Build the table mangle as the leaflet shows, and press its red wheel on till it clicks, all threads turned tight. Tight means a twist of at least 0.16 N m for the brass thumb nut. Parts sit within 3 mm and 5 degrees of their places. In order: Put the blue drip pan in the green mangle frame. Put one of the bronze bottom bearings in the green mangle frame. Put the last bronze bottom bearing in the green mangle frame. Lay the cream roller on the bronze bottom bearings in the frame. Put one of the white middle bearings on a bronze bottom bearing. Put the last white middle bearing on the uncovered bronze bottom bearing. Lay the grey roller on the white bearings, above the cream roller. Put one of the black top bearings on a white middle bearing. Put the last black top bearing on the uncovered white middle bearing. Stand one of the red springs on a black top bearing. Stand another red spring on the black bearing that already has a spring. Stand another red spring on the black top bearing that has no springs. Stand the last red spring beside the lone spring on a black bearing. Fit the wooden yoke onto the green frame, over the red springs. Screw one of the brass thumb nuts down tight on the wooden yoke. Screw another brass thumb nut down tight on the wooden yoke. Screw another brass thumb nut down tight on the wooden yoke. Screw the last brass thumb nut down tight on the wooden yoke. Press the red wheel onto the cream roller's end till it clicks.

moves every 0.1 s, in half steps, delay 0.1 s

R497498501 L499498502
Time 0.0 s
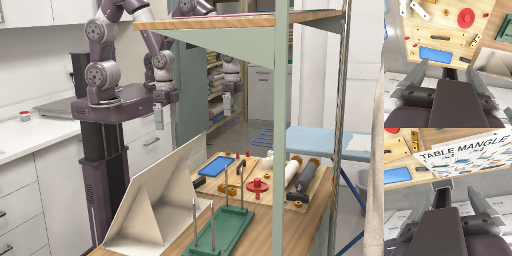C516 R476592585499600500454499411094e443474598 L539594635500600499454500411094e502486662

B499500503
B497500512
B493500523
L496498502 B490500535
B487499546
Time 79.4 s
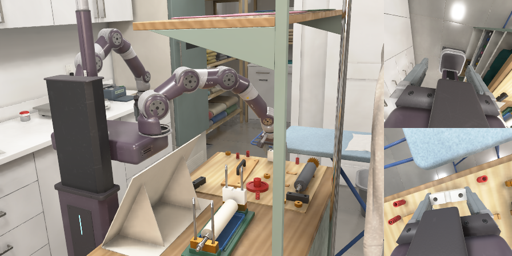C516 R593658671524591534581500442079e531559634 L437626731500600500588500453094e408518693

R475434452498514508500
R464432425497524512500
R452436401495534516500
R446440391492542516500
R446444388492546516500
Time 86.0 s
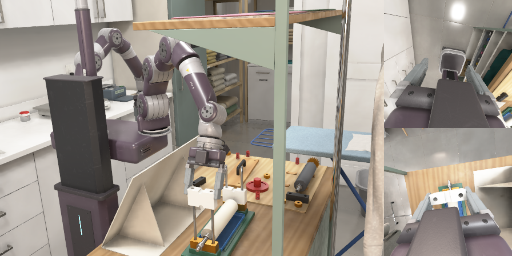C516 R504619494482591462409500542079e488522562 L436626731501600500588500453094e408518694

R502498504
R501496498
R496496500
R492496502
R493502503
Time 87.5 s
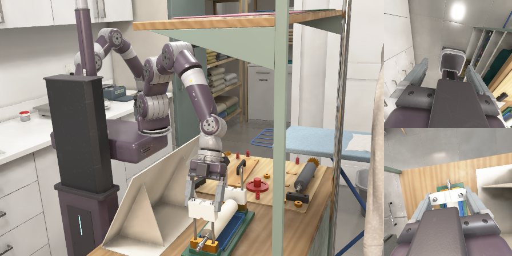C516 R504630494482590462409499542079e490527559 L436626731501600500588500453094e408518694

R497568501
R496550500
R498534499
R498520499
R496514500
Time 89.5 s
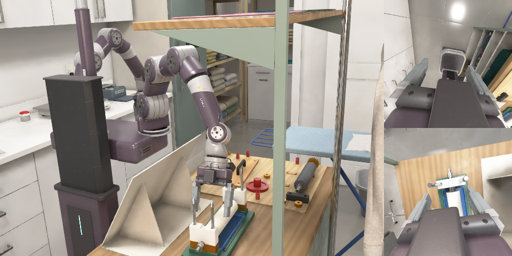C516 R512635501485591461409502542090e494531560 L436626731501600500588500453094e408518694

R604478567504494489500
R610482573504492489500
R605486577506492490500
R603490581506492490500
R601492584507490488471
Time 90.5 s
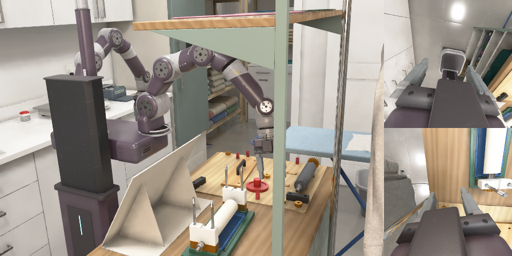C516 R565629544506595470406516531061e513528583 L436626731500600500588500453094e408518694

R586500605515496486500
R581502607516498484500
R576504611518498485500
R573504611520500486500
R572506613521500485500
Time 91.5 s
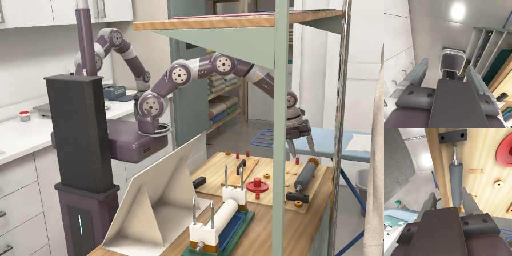C516 R606633603529596500411527538061e529540604 L436626731501600500588500453094e408518694

R557528607520500486500
R545532585517500491500
R532536563513500494500
R518536536509500496500
R508534519
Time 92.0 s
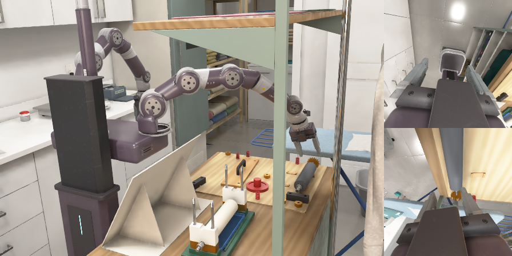C516 R618642625536593513414527542061e536554613 L437626731501600500588500453094e408518694

R501528505
R497520501
R498512499501500498500
R498506499
hold
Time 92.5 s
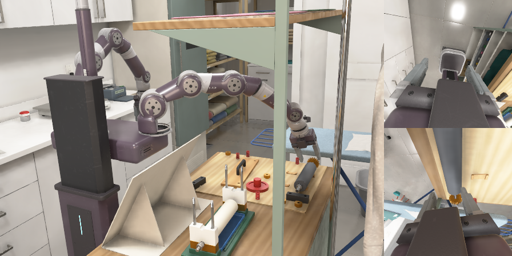C516 R619648627536592514414527542061e538560614 L436626731501600500588500453094e408518694

R497500498
hold
hold
R497498501
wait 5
R495496497
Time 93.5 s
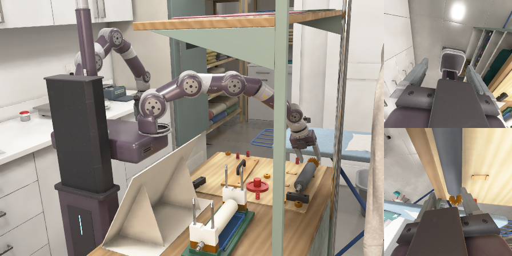C516 R619649627536592514414527542061e538561614 L436626731500600500588500453094e408518694

hold
hold
hold
R495510501501502498500
R492524505501504498500
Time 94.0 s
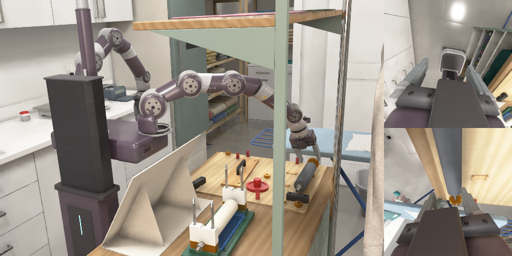C516 R619649626537592514414528543061e538561614 L436626731500600500588500453094e408518694

R495534504
R497536501
R498536499
R498534499
R497524498
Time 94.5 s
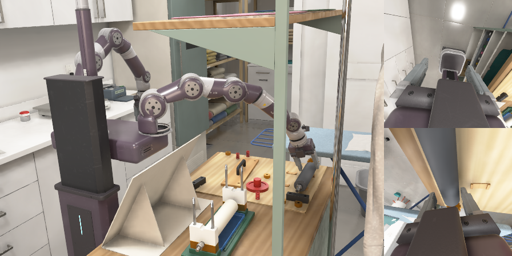C516 R618659627537592514415528544061e539567615 L437626731500600500588500453094e408518694

R497516498
R498506499
Re506496501 Le502504501
hold
hold
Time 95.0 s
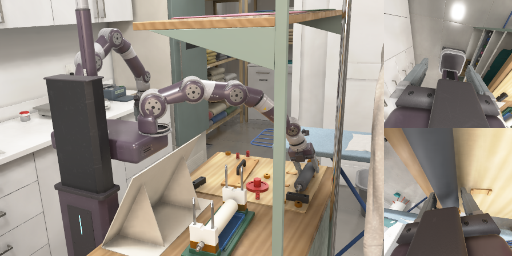C516 R618663627537592514415528544061e539570615 L437626731501600500588500453094e408518694

hold
R497498498500500500460
R497498498500500500460
R497496501500500500460
R497496501500500500490
R497496501500500500490
R498496499500500500490
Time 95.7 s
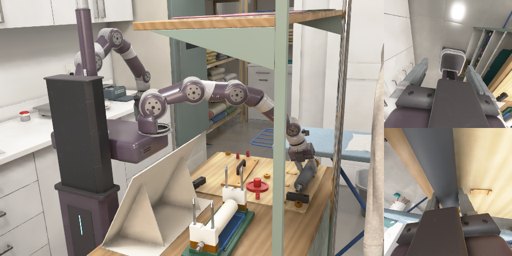C516 R618663627537592514415527544047e540570615 L436626731500600500588500453094e408518693

hold
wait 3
R496476500
R495456497
R491436492497498501500
R479426485496494502500
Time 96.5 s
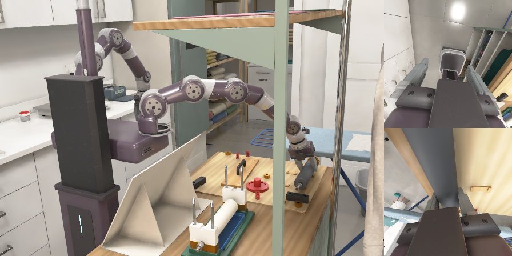C516 R618660627537592515415527544047e539566614 L437626731500600500588500453094e408518693

R458422465495492504500
R440426445495490509500
R426428430494490510500
R419430421494490510500
R416434419495492509500
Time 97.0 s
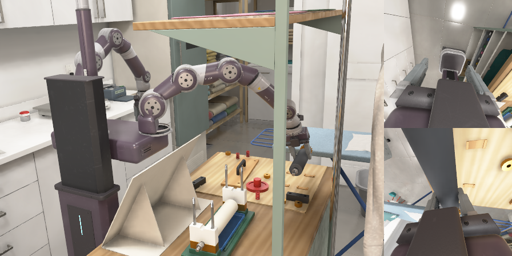C516 R606642616532594514410524537047e533545608 L437626731500600500588500453094e408518693

R414436418494492506500
R414438418494494506500
R413438415495496504500
R411442414496496502500
R410446413496496502500
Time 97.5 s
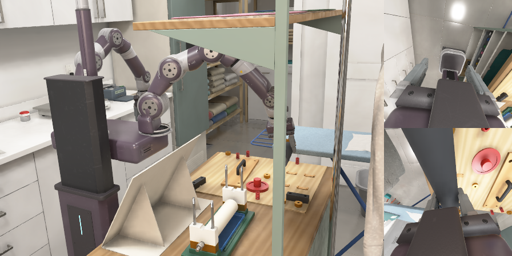C516 R585626595526596513407521531047e517525597 L437626731500600500588500453094e408518694

R410448413
R411450414498500503500
R410454413500502504500
R408458412502502504500
R406464411503504502500
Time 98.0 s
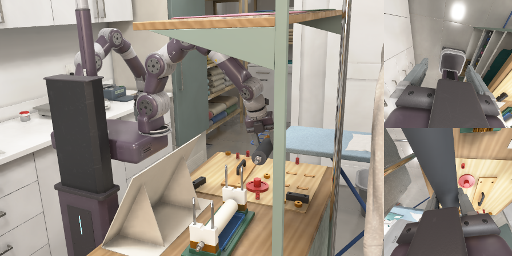C516 R561614572525596514407520530047e499514589 L437626731500600500588500453094e408518694

R406468411502506501500
R405476413502508501500
R405484413503508502500
R411500419506508501500
R421514429506508501500
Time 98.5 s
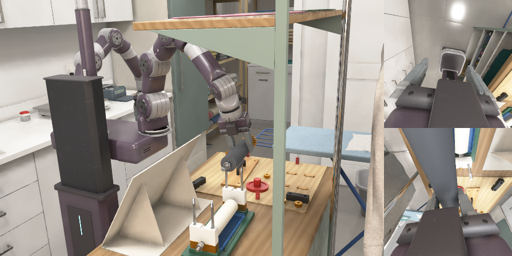C516 R537608549526595518409518537047e486510580 L436626731501600500588500453094e408518694

R444530450505506503500
R465542469505504503500
R480552486
R491552495
R496540500
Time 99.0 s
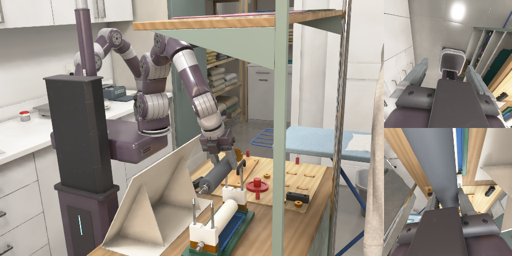C516 R524618538526594524410514542047e484516568 L436626730501600500588500453094e408518694

R497524501
R496510502
R497500501
hold
hold
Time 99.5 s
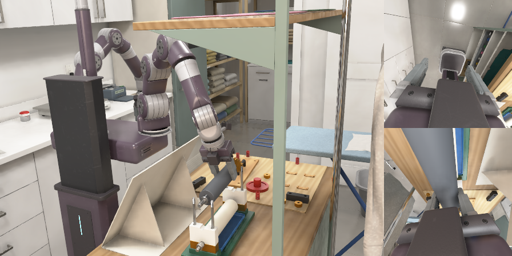C516 R524625538526594523410514542047e486520565 L436626731501600500588500453094e408518694

R497494501497500501500
hold
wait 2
R497494501497500501500
hold
hold
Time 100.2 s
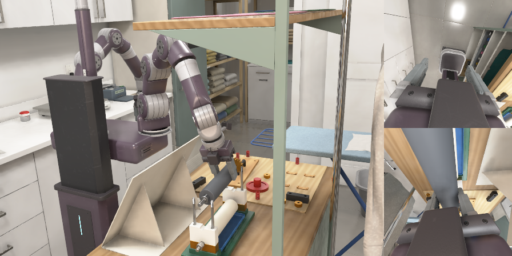C516 R524625538526594523410514542047e486520566 L436626730501600500588500453094e408518694

R497514501
R500536500500500500500
R500554500
R498558499497500501500
R496550500
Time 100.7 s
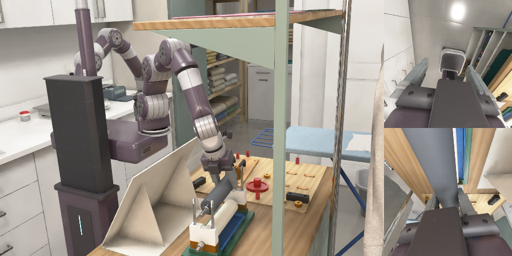C516 R525634538526594524410514541047e488524562 L436626730501600500588500453094e408518694

R496534500
R496520500
R497512501
R497510501
R497508501
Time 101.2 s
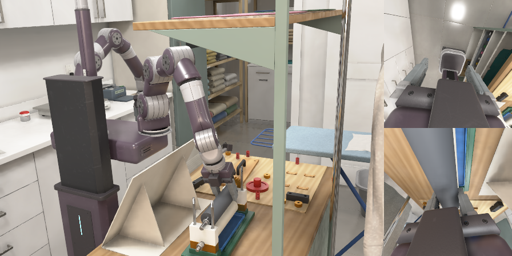C516 R525643538526594523410514541047e490531558 L436626731501600500588500453094e408518694

R497502501
R497498501
hold
hold
R499500502503500499513
hold
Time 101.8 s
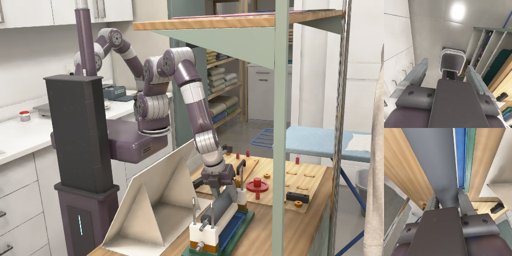C516 R525644538525594522410514541048e491532558 L436626731501600500588500453094e408518694

hold
hold
R497488501
R496468502
R498452503
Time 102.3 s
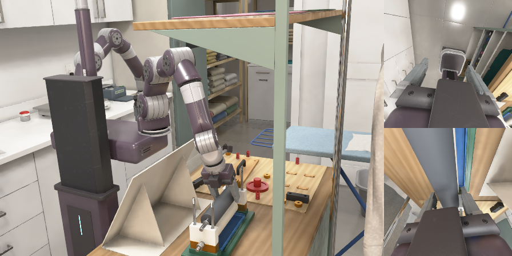C516 R525643538525594523410514542060e491532558 L436626730501600500588500453094e408518694

R499444502
R504436500495488497500
R515428502486468492500
R534428506477446484500
R555432514472426481500
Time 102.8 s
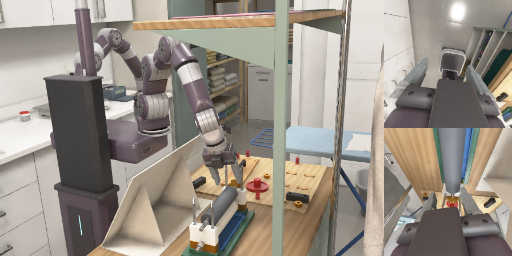C516 R527626538526594520406521526060e488522565 L436626730501600500588500453094e408518694

R571446522471414483500
R580464529472410485500
R586482535474408485531
R585496541478408487500
R584510546479408488500
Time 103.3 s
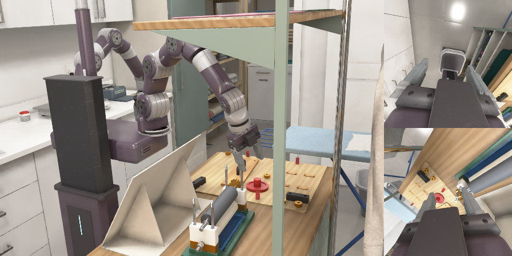C516 R548617545525595518423531444081e494518573 L436626731501600500588500453094e408518694

R585522549480406486500
R583532548483408485500
R584542550483406485500
R583552552484408484500
R583562552485408482500
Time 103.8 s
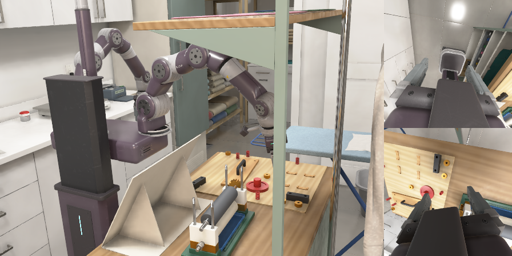C516 R571625558518596522500522402091e510529576 L436626731501600500588500453094e408518694

R579572552485406482500
R575580550486408480500
R563582543488416481500
R546578532490428482500
R527566521492446486500
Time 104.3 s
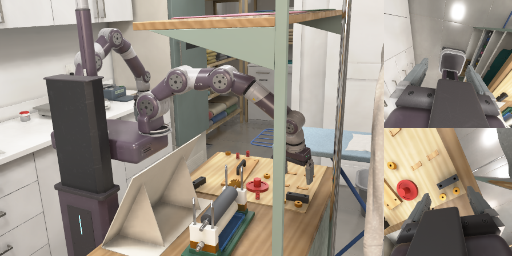C516 R591645571513596524576506435091e528551580 L437626731501600500588500453094e408518694

R513552510496468491500
R502540501498484496500
R498530499
R498520499
R498510499
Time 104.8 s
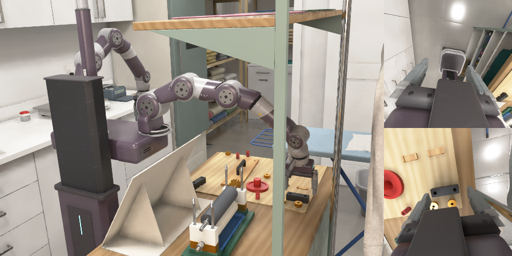C516 R594657573512596524588501453091e532564581 L436626731501600500588500453094e408518694

R497506498501500498500
hold
hold
R497498501
hold
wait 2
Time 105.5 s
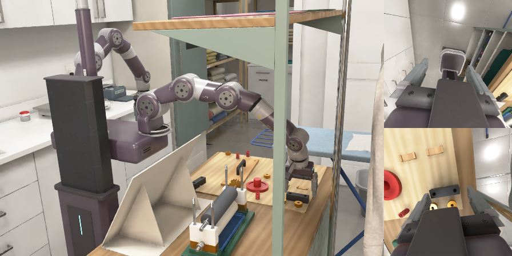C516 R594659573513596524588500453091e532565580 L436626731500600500588500453094e408518694

R498478496498502499500
R498462496
R490466508
R486480520
R490502517
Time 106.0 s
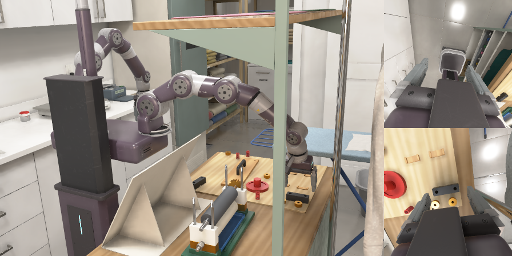C516 R593653574514596523588499453091e531560581 L436626731500600500588500453094e408518694

R495520509502500501500
R499522502
R498518499
R498510499
R496506500
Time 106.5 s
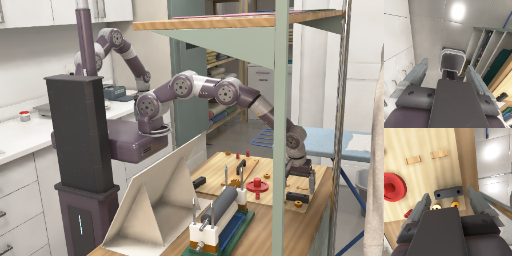C516 R593658575513596524588500453091e532562582 L437626731500600500588500453094e408518694

R496502500
hold
hold
R498498499
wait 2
R497516501
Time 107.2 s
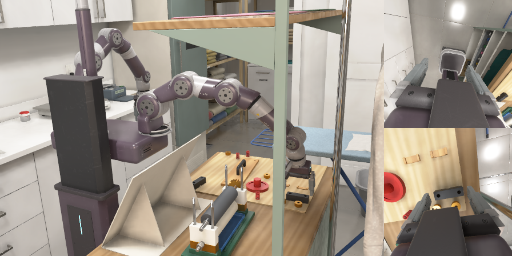C516 R592658575513596524588500453091e532563582 L436626731500600500588500453094e408518694

R497532501
R498532499
R498522499
R498512499
R498504499
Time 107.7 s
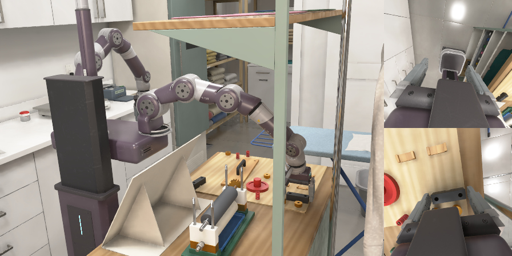C516 R592665575513596524588500453091e533568581 L437626731500600500588500453094e408518694

hold
hold
R497496501500500500460
R497496501500500500460
R497498501500500500460
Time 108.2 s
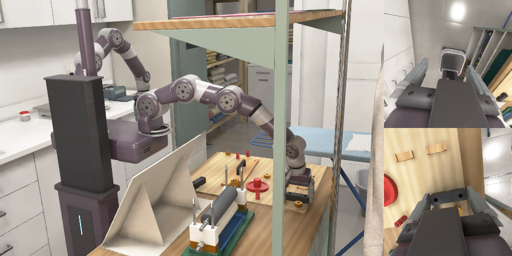C516 R593666575513596524588500453079e533569581 L436626731500600500588500453094e408518694

R498498499500500500490
R498498499500500500490
R497498498500500500490
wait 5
R497478501
R496454500500504500500
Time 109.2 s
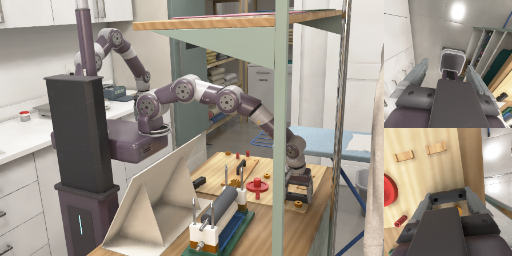C516 R592666575513596524588500453079e533569581 L436626731500600500588500453094e408518694

R491430495499526506500
R483414490499552513500
R472398485498574515500
R458388480498586515500
R449386476498592511500
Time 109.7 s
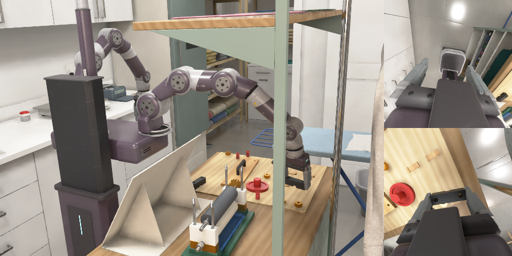C516 R590647573514597518567504425079e528551583 L437626731500600500588500453094e408518694

R444390476499592506500
R440398476500592504500
R436406475501594503500
R433414476501594503500
R430424477502592504500
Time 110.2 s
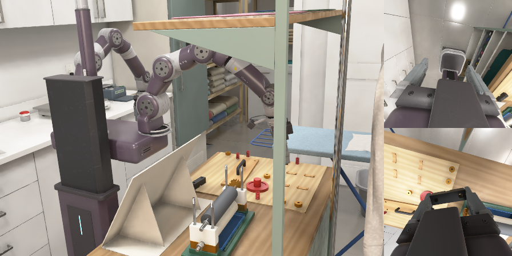C516 R575620567519598502487504401079e511524588 L436626731500600500588500453094e408518694

R427432475501594503500
R422440474499596502500
R418452474497594501500
R415464475496592502500
R415480475496592502500
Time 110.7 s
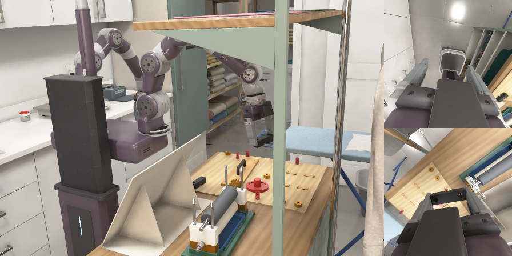C516 R556603561514598486416504446079e494510594 L436626731500600500588500453094e408518694

R413496474493594503500
R418516474492590505500
R427532477493582508500
R453542486494560506500
R472548492495540504500
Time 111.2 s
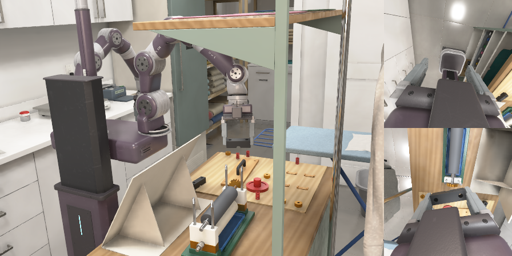C516 R535604554495597476403501525079e488509595 L436626731501600500588500453094e408518694

R486540496496520502500
R496528500
R497512501500500500500
hold
hold
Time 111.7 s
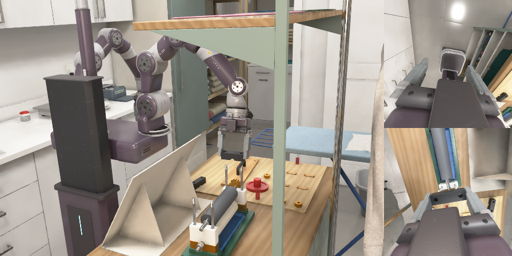C516 R531614553488596475410500543079e492512592 L437626731500600500588500453094e408518694

hold
hold
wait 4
R499510497
R499522497
R500524496499500502500
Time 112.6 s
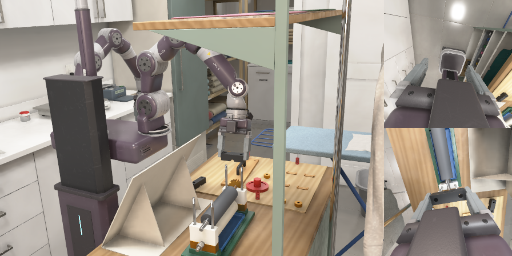C516 R532615553488596476410500543079e493513592 L436626731501600500588500453094e408518694

R498522496
R497522498
R497520501
R497516501
R497514501
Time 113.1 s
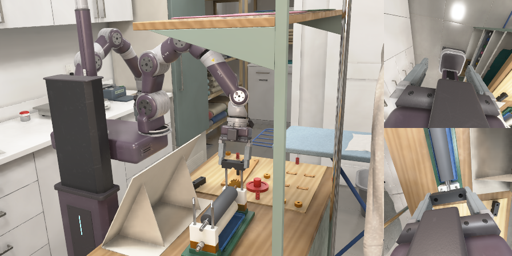C516 R532622552487596475410499543079e496516590 L436626731501600500588500453094e408518694

R497512498
R496508495
R497502501
R500500504
R502498501
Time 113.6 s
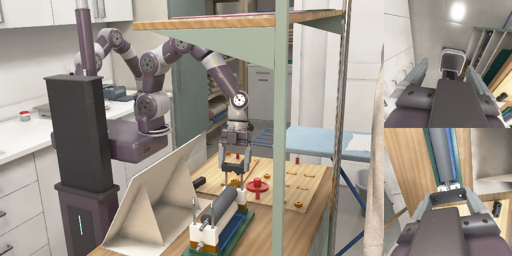C516 R532624553487596475410499543079e498517589 L436626731500600500588500453094e408518694

R502496497
R497496498
R493498500
R493502500
R498504499
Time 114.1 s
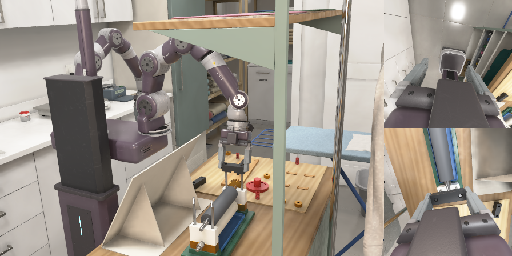C516 R531625552488596475409499542079e498517589 L436626731500600500588500453094e408518694

hold
hold
hold
R497516501
R498534499
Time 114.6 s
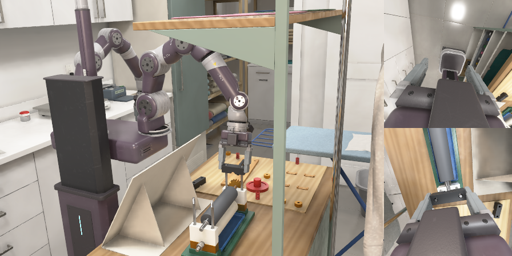C516 R532625552487596475409499542079e498518589 L436626731501600500588500453094e408518694

R498546499
R497550501
R497540501
R497526501
R497518501
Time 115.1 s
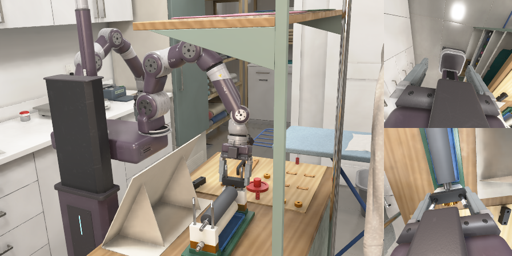C516 R532637552487596475409499542079e504525586 L437626731500600500588500453094e408518694

R497514501
R498506499
R498502499
hold
hold
R497500501500500500511
